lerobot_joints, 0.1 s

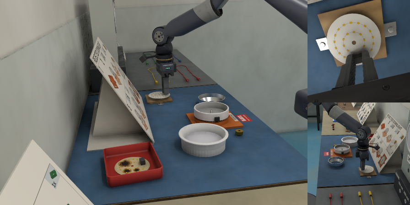R joints 54 67 48 0 64 -39, 423 -498 854, 0 0 -100, -25 -97 0, 15. Torso joints 526. Base. Camera 961 537 1225, -40 -85 -34, -90 44 -5
{"j1.pos": 53.9, "j2.pos": 67.2, "j3.pos": 48.3, "j4.pos": 0.1, "j5.pos": 64.2, "j6.pos": -39.2, "grip.pos": 13, "t1.pos": 525.9, "forward.pos": 0.0, "left.pos": 0.0, "turn_left.pos": 0.0}

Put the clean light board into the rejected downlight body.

{"j1.pos": 53.8, "j2.pos": 65.5, "j3.pos": 48.8, "j4.pos": 0.1, "j5.pos": 65.3, "j6.pos": -39.1, "grip.pos": 0, "t1.pos": 525.9, "forward.pos": 0.1, "left.pos": 0.0, "turn_left.pos": 0.0}
